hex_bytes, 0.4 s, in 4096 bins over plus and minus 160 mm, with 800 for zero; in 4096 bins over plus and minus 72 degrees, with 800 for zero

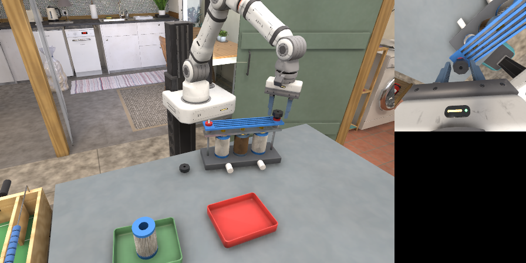R 289 395 794, -1 100 0, -90 -1 44, 46. Camera 583, 0 51 86, 100 0 0

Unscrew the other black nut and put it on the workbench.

8008007FE7FD7FEC16F17
